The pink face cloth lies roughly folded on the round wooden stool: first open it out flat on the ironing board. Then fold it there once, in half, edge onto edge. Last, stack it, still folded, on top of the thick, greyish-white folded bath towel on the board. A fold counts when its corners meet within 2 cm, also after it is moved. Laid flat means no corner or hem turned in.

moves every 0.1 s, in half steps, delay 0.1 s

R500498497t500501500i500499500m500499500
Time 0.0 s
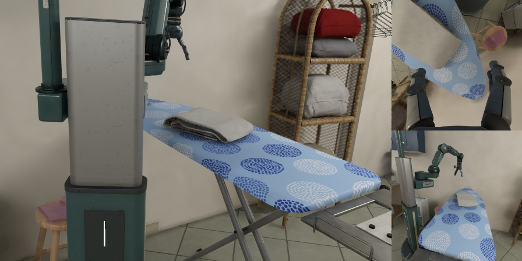C517 R477543660500600500400500493106t500437622i510562623m490562623e467476604

R490500500500506500500t500509500i500491500m500491500
R474504502501512502500t500512500i500488500m500488500
R455508507501522502500t500511499i500489499m500489499
R433510511501534504500t500508499i500490499m500490499
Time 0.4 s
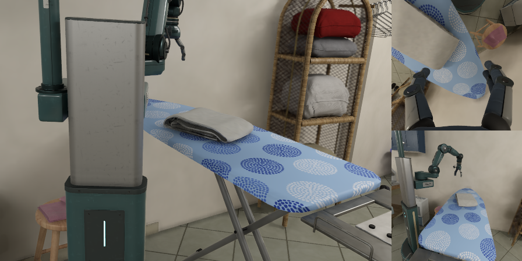C517 R471544662499600500400499503088t500448623i510551624m490551624e465476605

R414514516502546506500t500506500i500489500m500489500
R399518520502554506500t500506500i500488500m500488500
R393518522502556506500t500506500i500488500m500488500
R390518521500556507500t500507500i500495500m500495500
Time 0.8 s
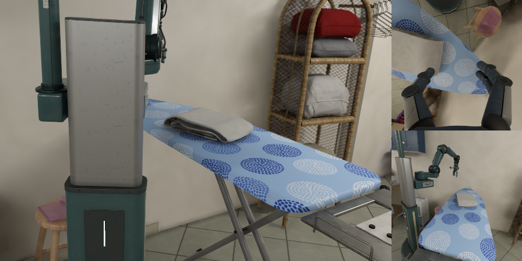C517 R450548667496600503409495540068t500455622i510537623m490537623e456476609

R392518520500558507500t500508500i500495500m500495500
R393518522500558507500t500509500
R393518522499558508500t500501500i500496500m500496500
R393518522500558510500t500512499i500487498m500487498
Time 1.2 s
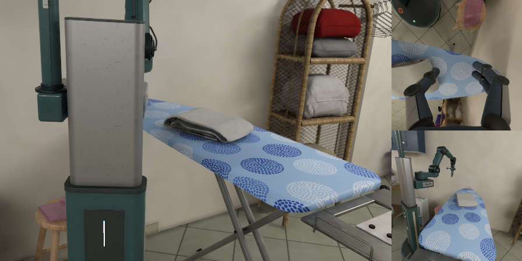C517 R426553672492600504435491575055t500463622i510533623m490533623e443478616

R393518522500558510500t500503500i500499500m500499500
R393518522497558510500t500512498i500494499m500494499
R394518523497558510500t500498500i500506501m500506501
R394520523497558510500
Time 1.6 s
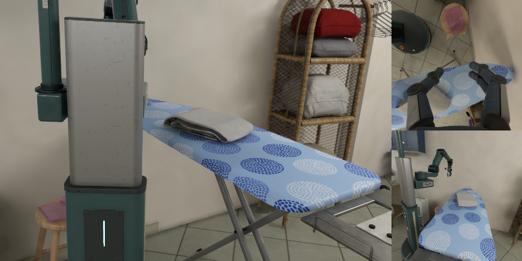C517 R404556677488599507469490594041t500472622i510527622m490527622e433481621

R395518521497558512500
R395518521497558512500i500502500m500502500
R396518522496556511500
R396518522496556511500
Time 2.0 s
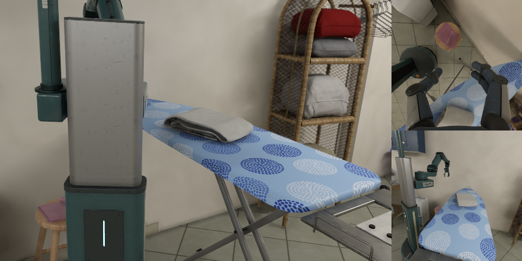C517 R377562683484598510518493598051t500467622i510532623m490532623e413491628

R402516520496552511500
R415514518496546511500
R436512512497538510500
R456508509499526506500
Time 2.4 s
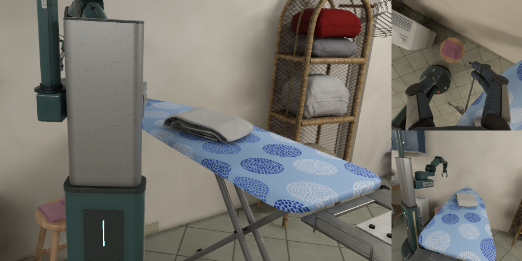C517 R358565688481597512551499586051t500467622i510532623m490532623e399502632

R475502504500514503500
R494500499501506502500
R503498498
hold
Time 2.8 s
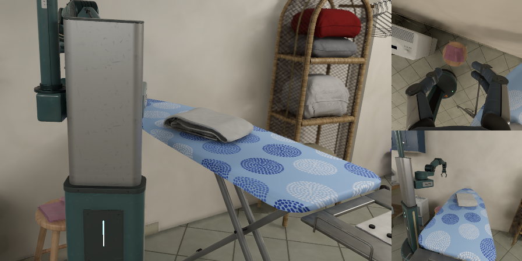C517 R354566689481597514557500582051t500467622i510532623m490532623e397505632

hold
hold
R502498496
R504496495
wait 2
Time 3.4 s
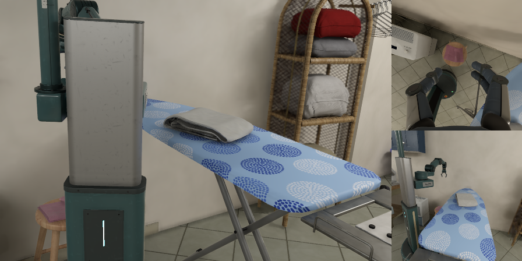C517 R354566689480597514557500582051t500467622i510532623m490532623e397504632

hold
R504500495
R504502495
R503508498e500518503
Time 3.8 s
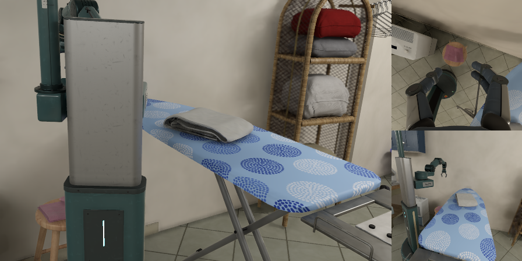C517 R354566688480597514557500582051t500467622i510532623m490532623e397504632

R503516498e500528503
R503520498e498530501
R503526498e498532501
R504532495e498538501
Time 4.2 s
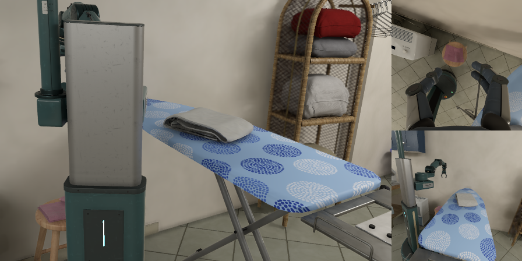C517 R354571688480597514557500582051t500467622i510532623m490532623e397510632

R504538495e498544501
R503544498e497548502
R503548498e497548502
R503548498e497546502
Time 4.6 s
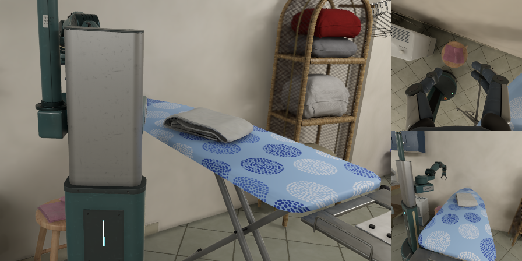C517 R354581688480597514557500582051t500467622i510532623m490532623e397519632

R503538498e498542501
R502534496e497540500
R502534496e497542500
R503536498e498544501
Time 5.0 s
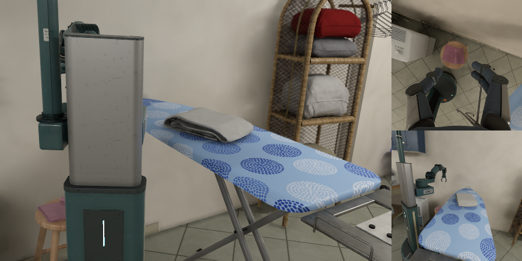C517 R354590688480597514557500582051t500467622i510532623m490532623e397528632

R503536498e498544501
R503538498e497544500
R503540498e497544500
R502538496e498544501
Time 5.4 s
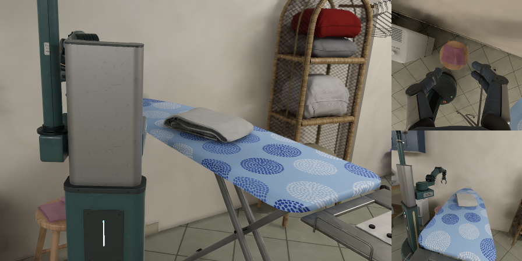C517 R354599688480597514557500582051t500467622i510532623m490532623e397537632

R502536496e498544501
R503538498e498544501
R503538498e497544502
R503538498e497542500
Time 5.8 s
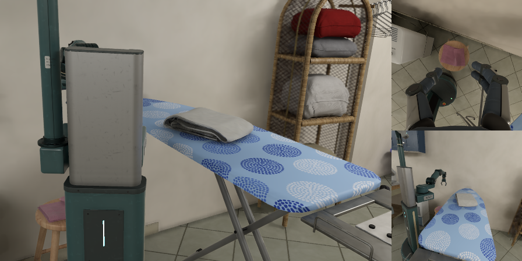C517 R354607688480597514557500582051t500467622i510532623m490532623e397543632

R503536498e497542500
R502536496e498544501
R503536498e498544501
R503536498e498544501
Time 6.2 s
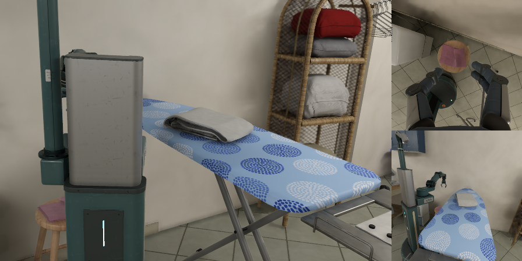C517 R354617688480597514557500582051t500467622i510532623m490532623e397554632

R502540496e496544501
R503540498e497546500
R503540498e498548501
R503542498e498548501
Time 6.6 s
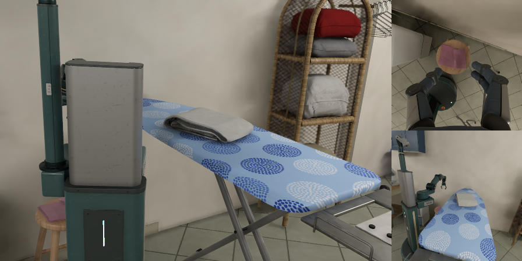C517 R354626688480597514557500582051t500467622i510532623m490532623e397564632

R503544498e498548501
R502542496e497548502
R502542496e498548501
R502544499e497548502
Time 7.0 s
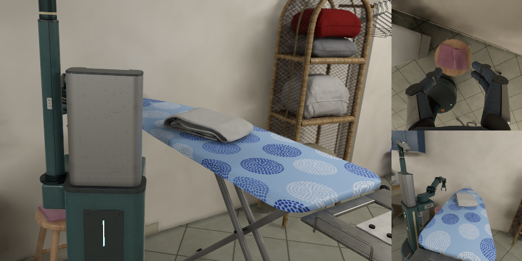C517 R354636688480597514557500582051t500467622i510532623m490532623e397574632

R502540499e497544502
R503532498e497540500
R503536498e497542500
R502540496e498546501
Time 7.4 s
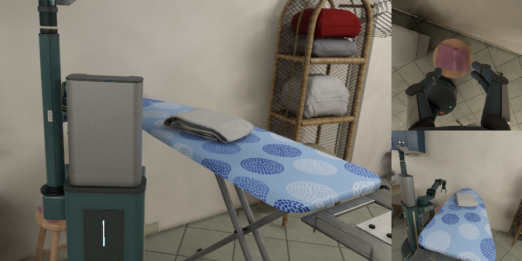C517 R354645688480597514557500582051t500467622i510532623m490532623e397583632

R503540498e498546501
R503540498e498546501
R500542497e497546502
R502538499e497544502
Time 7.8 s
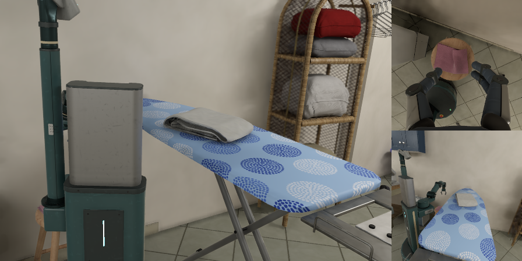C517 R354653688480597514557500582051t500467622i510532623m490532623e397590632

R503536498e498542501
R503536498e497542500
R502532499e497544500
R500524497e498540501
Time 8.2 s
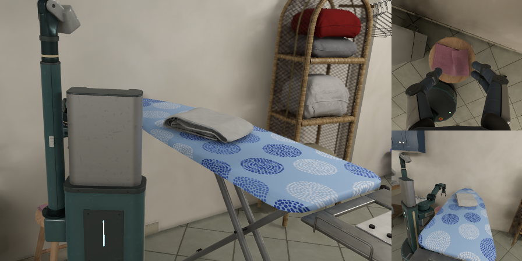C517 R354662688480597514557500582051t500467622i510532623m490532623e397601632

R503518498e498528501
R503512498e498518501
hold
R503502498
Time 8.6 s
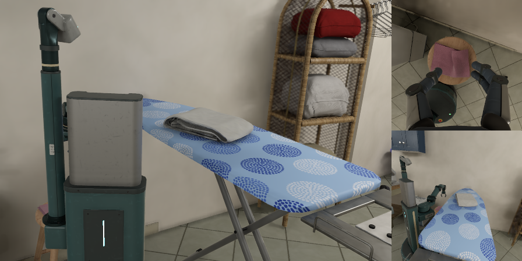C517 R354665688480597514557500582051t500467622i510532623m490532623e397605632

hold
hold
hold
R506514498
R512530499
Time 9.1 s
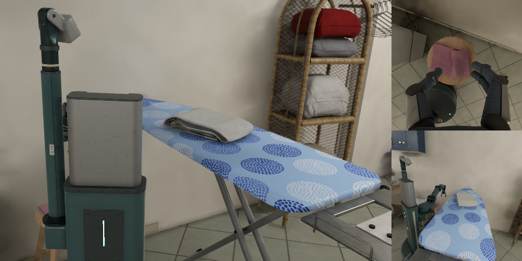C517 R355665688480597514557500582051t500467622i510532623m490532623e397604632

R519548498501500502500
R526566498501498504500
R530582497501498504500
R533594497502498503500
